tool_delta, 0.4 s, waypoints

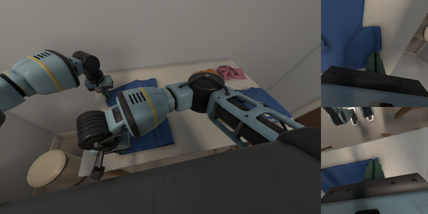R -156 447 107, 0 100 1, -98 1 -20, 5. L -293 447 398, -1 100 5, -98 0 -21, 3. Base. Head -11 54. Camera 1281, 0 81 58, 100 0 0

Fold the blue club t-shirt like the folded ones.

R499498502500500500497 L501497502500500500499 B500500500
